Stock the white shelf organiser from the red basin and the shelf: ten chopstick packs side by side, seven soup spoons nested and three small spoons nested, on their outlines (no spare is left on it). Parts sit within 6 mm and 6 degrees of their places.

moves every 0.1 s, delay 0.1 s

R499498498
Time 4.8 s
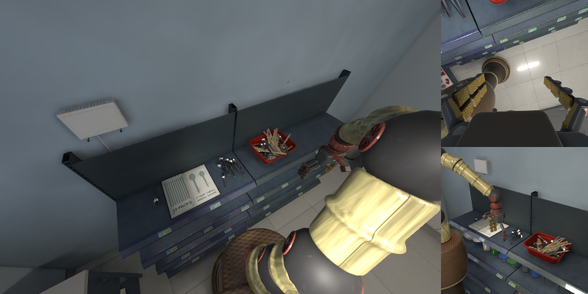C549 R617663346500600500598500521132e563538276

B501496500
B504485500
B509471500
B513457500
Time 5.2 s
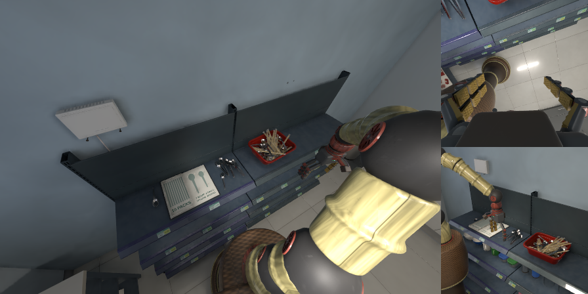C548 R618662346501600500598499521132e566538278

R507502503 B515448500
B516443500
B517442500
B516446499
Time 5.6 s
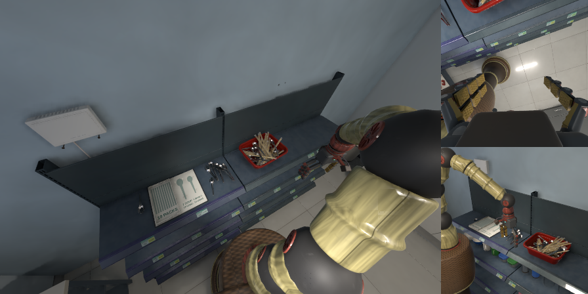C549 R617664346499600499598501521132e562538276

B513455499
B509467500
B505481500
hold
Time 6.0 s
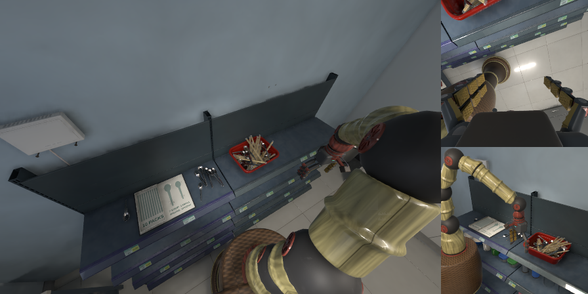C549 R615664345499600500598501521132e559538273

hold
hold
hold
hold
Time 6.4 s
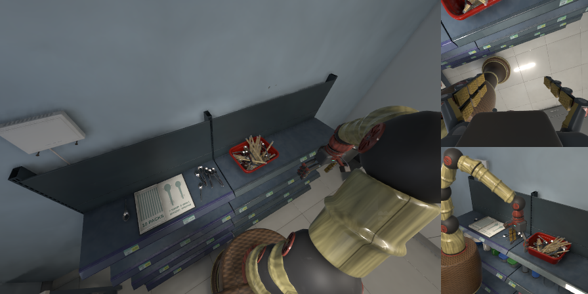C549 R617663346500600500598500521132e564538276

hold
hold
hold
hold
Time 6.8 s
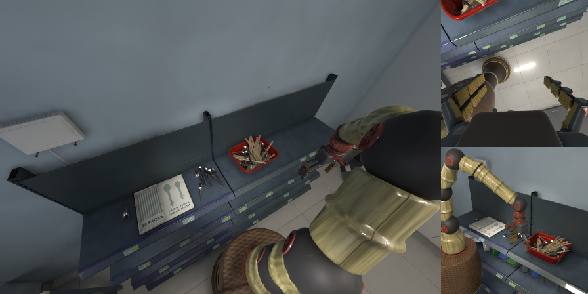C549 R617663346500600500598501521132e563538276

hold
R496503508500499500500
R492508519500498500500
R487513532500496500500
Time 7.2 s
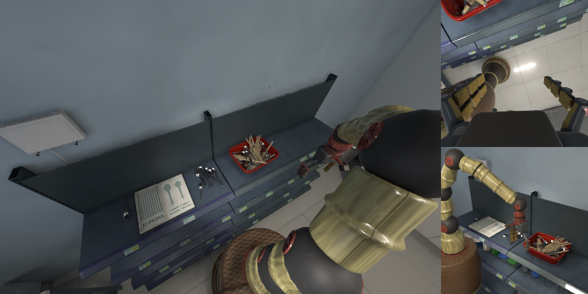C549 R616665350500600500598500522132e564539280

R482517542500495500500
R478521551501493500500
R475523557501493500500
R474524560501492500500
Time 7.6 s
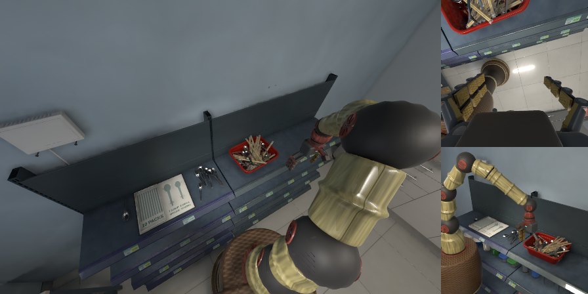C549 R607674370500600499595501531132e567545294

R475524560502492500500
R475524559502492500500
R476523557502493500500
R478521551502494500500
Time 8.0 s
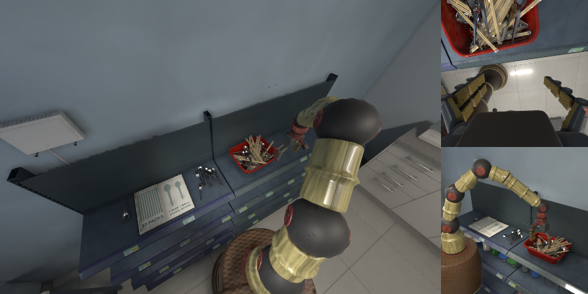C549 R597685395500600499591501541132e567557313

R481518544502494500500
R486512532502495500500
R491507520
R495502509502499500500
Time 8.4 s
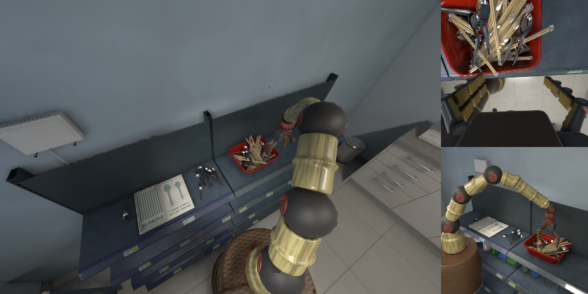C549 R591691409500600499589500547132e566565323

hold
hold
hold
hold
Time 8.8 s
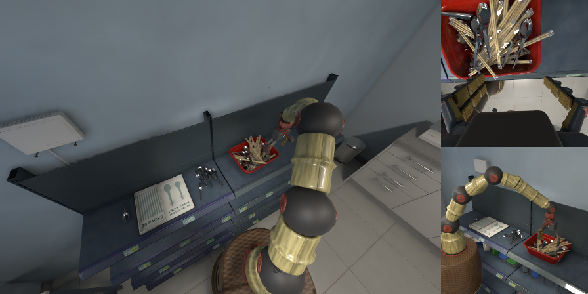C549 R591692410500600500588500547132e566565325

hold
R499498499
hold
R499496497
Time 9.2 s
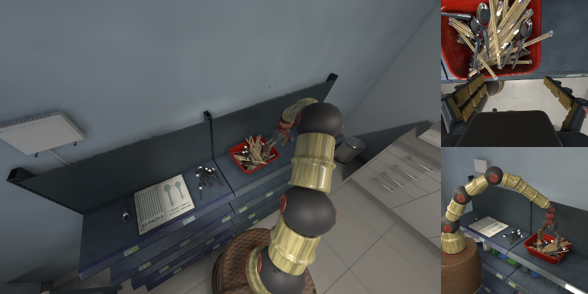C549 R591692410500600500588500547132e566565324

R498496497
hold
R499498498
hold
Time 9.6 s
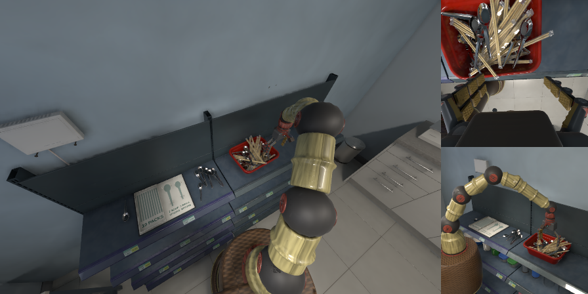C549 R591691410500600500588500547132e566565324

hold
R493498499
R483498499
R470498499
R458498499
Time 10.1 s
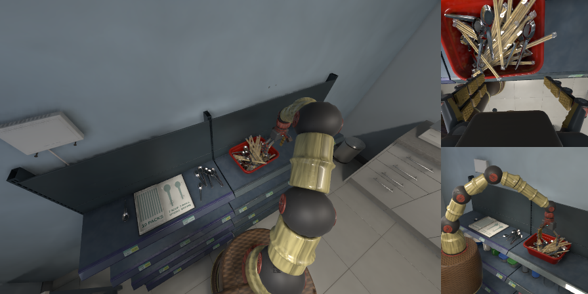C549 R584691410500600500588500547132e563564324

R447498499
R440499499
R441499499
R449499499
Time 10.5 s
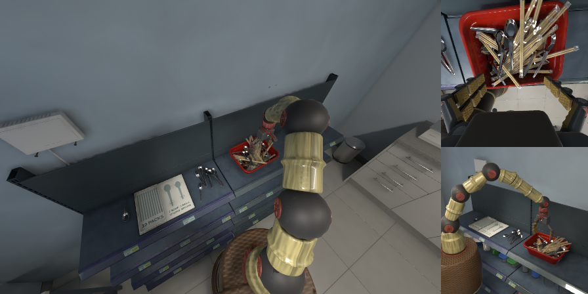C549 R562691410501600501588499547132e553562323

R461499499
R473499499
R485498499
R494498499499500501500
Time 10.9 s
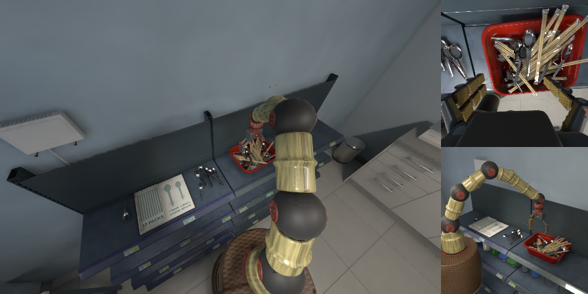C549 R550691410501600500588499547132e547562323

R500498499
hold
hold
hold
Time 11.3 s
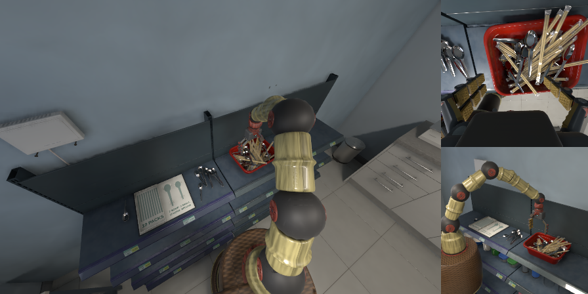C549 R549691410500600499588500547132e547562324

hold
hold
hold
R501499499
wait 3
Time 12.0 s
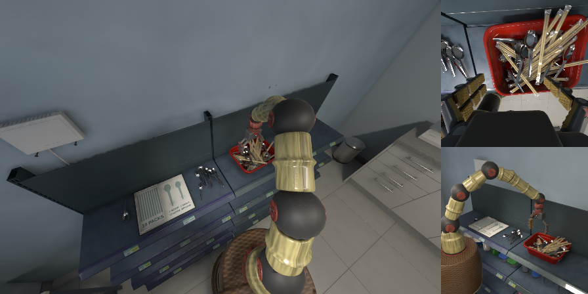C549 R549692410500600499588500547132e547562324

R502493505502500499460
R505490513504500499460
R510497529507501498460
R515510541509501496500
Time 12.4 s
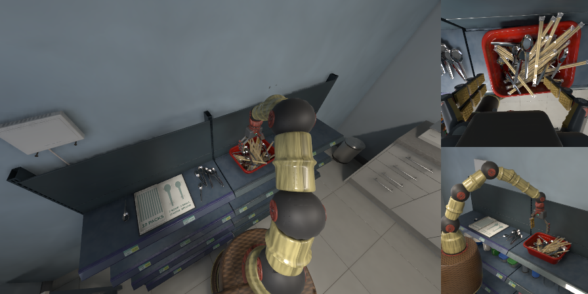C549 R552690417502600505589496546129e548563326

R517517547511501495460
R515518544511501496460
R512516533509501497460
R508515520507501498460
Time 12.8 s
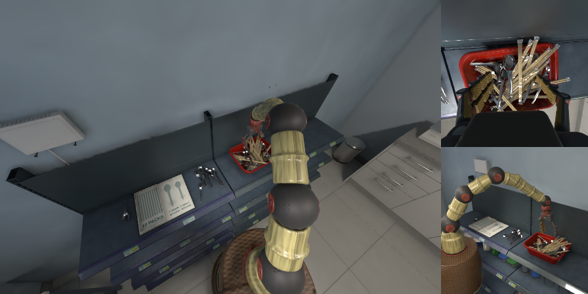C549 R558698434507598517589486544096e549573333

R504515511504500499460
R502515505502500499460
R501509502501500499460
R499502500501500500460
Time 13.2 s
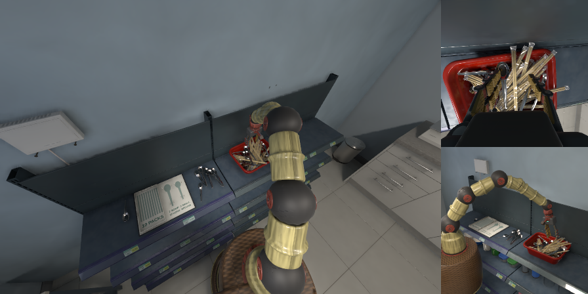C549 R559704438509598520589483543059e549577337

R499498499501500500464
hold
R500498498500500500500
hold
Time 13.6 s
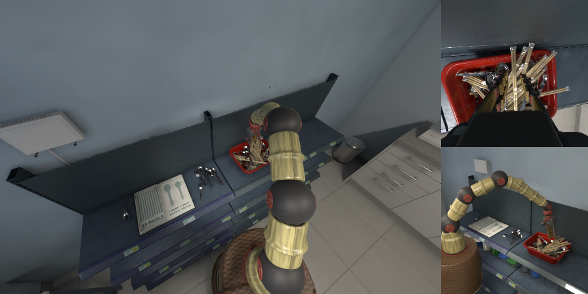C549 R559704438509597521589483543023e549577337

R499500499
R499505499501500497500
R499511499502501495500
R499516500502501495500
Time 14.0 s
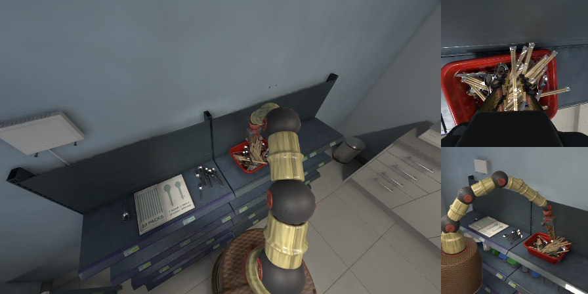C549 R559707439512597522589480542023e548578337

R501517502
R502515502
R502510501501500499500
R501504499
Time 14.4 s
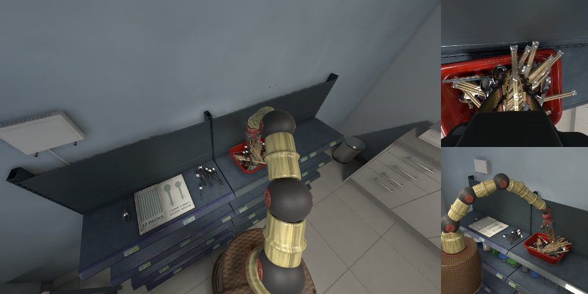C549 R560714440515596523588477541023e548583340

hold
R500498498500500500500
R500498499500500500477
hold
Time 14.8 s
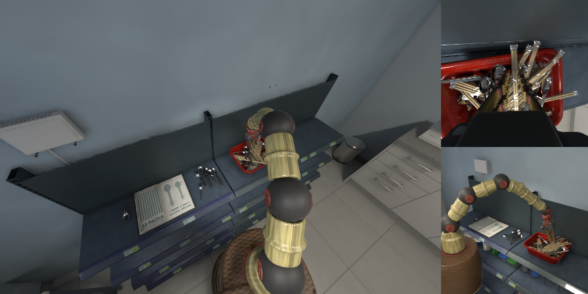C549 R560714440515596523588477541023e548583340

hold
hold
hold
hold
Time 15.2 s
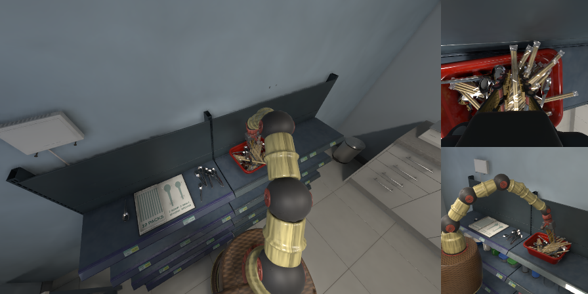C549 R560714440515596523588477541013e547583340

hold
hold
hold
hold
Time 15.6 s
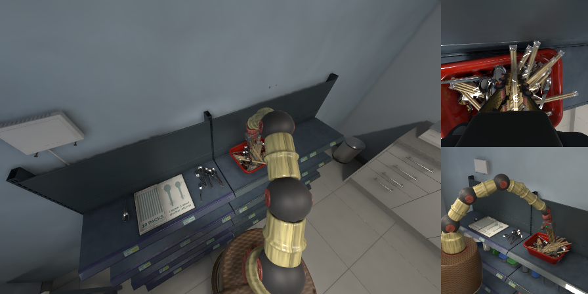C549 R560714440515596523588477541012e548583340

hold
hold
R500489499
R500478499499500501500
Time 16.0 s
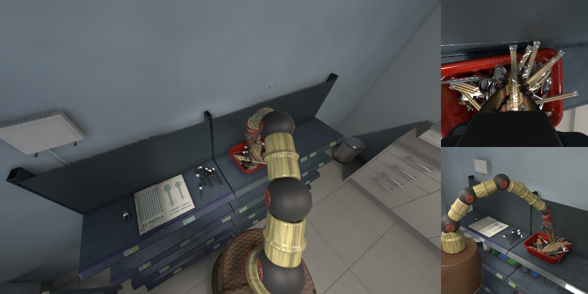C549 R560713440515596523588477541012e548582339

R500465498495500504500
R499458496489500507500
R494448495485499511500
R486446491482498512500
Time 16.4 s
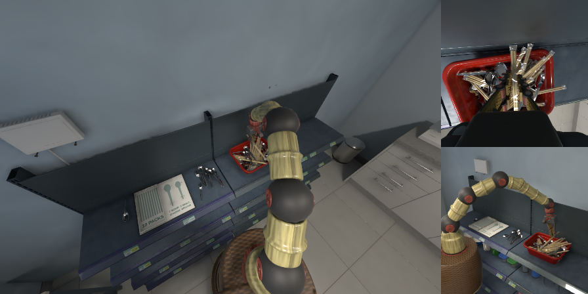C549 R559697439506599510589490544012e550578339

R471457481488498509500
R456474470
R446487462499499501500
R445492462499499500500
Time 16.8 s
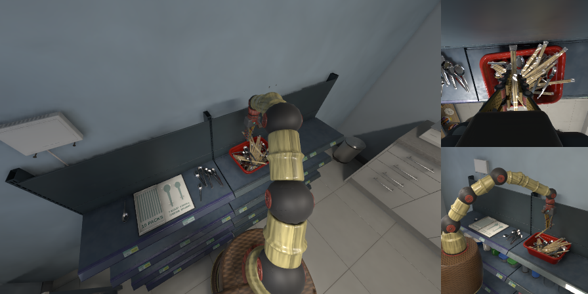C549 R543684428498600501589501546012e544569331

R453496468
R463498476
R474500483
R483499488
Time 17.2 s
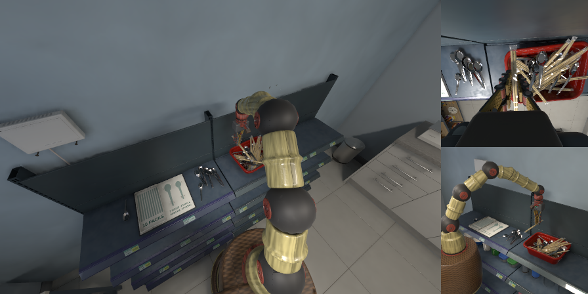C549 R527684418499600500589501546012e538564326

R493498493
R498498496500499500500
R501498498
hold
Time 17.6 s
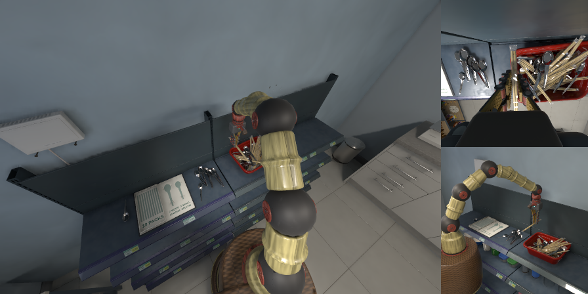C549 R525684416499600499588501547012e537563325

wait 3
R502499499
hold
R501498499
hold
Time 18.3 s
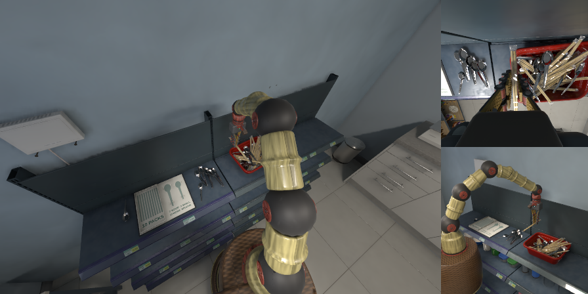C549 R525684417499600499588502547012e537563325

hold
R492500494
R481502488
R468505481
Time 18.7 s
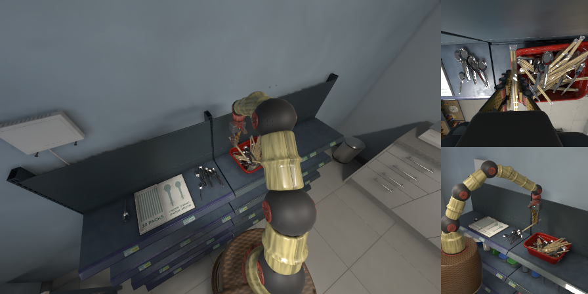C549 R522684415499600499588502547012e535562324

R457507476
R447509471
R442509469500500501500
R440510467
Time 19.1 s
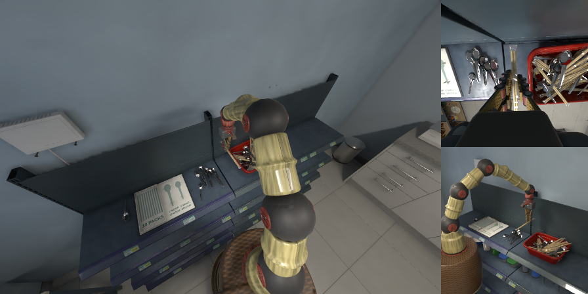C549 R504688405499600500588501547012e526561319

R440510466
R440510467
R441511466
R440510467
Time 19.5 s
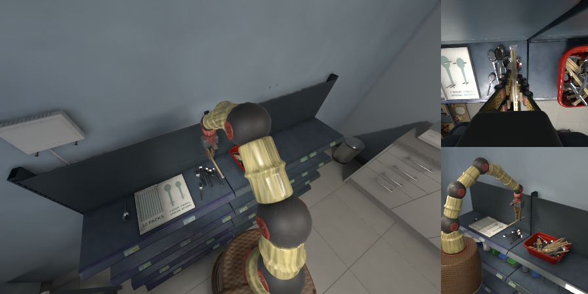C549 R478693392499600500588501547012e514561315

R440510467
R440510467
R440511467
R440510467
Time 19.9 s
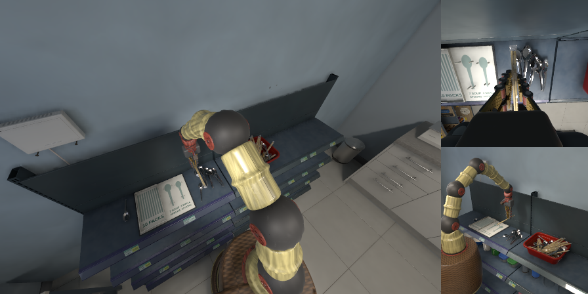C549 R453698378499600500588501547012e501564310

R440510467
R440510467
R440510467
R440509467
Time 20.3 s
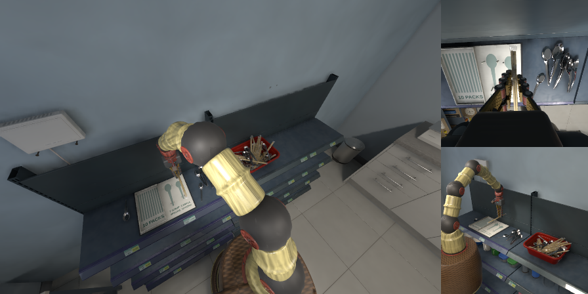C549 R428703365499600500588501547012e487570306

R440510467
R440510467
R440510467
R440509468
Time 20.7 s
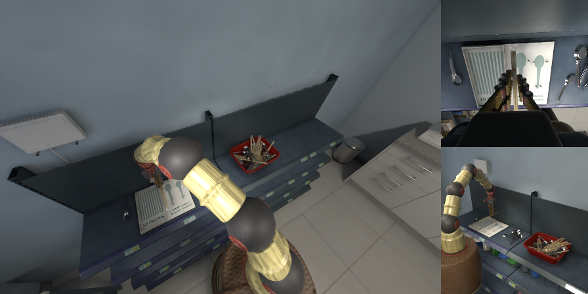C549 R403708351499600500588501547012e473580301

R442510468
R448509471
R457510476
R470511483
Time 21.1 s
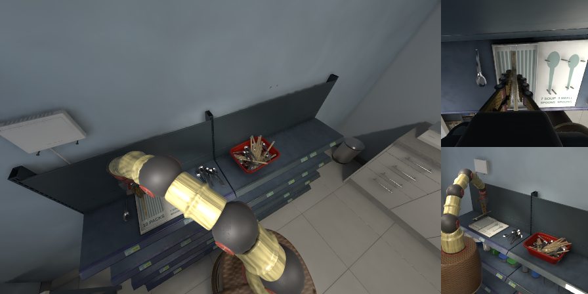C549 R380713339499600500588501547012e461592296

R482514489
R491516495
R497516498
R500509500
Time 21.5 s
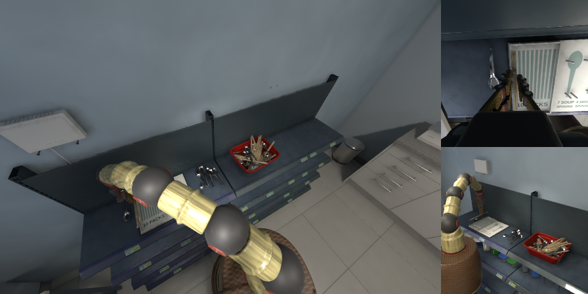C549 R372720335499600499588501547012e457599295

R502502499
hold
hold
hold
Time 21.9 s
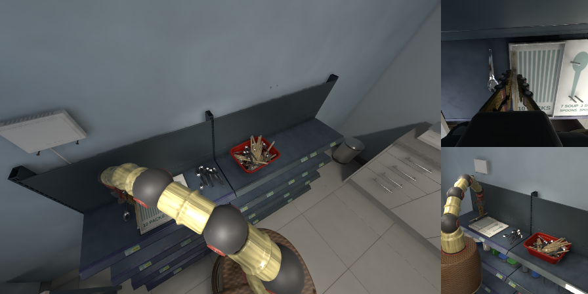C549 R372722335498600499588502547012e457599295

hold
hold
R502497500
hold
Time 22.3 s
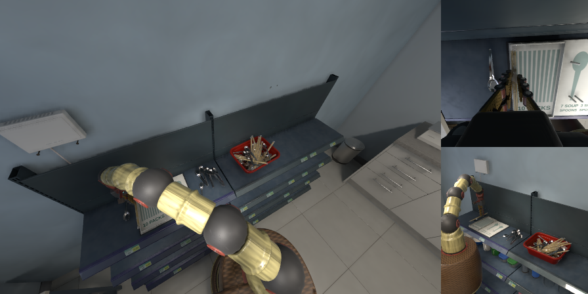C549 R372722335498600499588502547012e456599295

hold
hold
R504505498500500499500
R505512497500500498500
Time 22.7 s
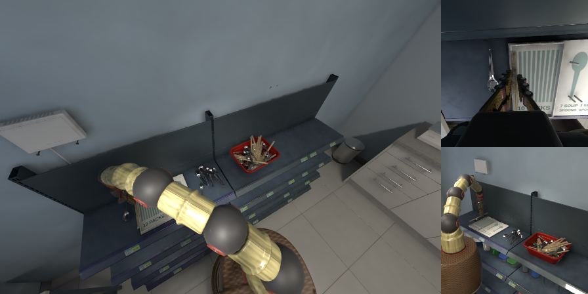C549 R372722335499600499588501547012e456600296

R504516497
R502514498
R502511499
R502507499500500500510
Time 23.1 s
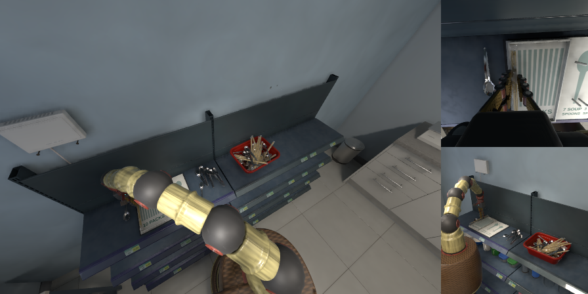C549 R373729334501600499588500547012e455604296

R502502499500500500508
hold
hold
hold
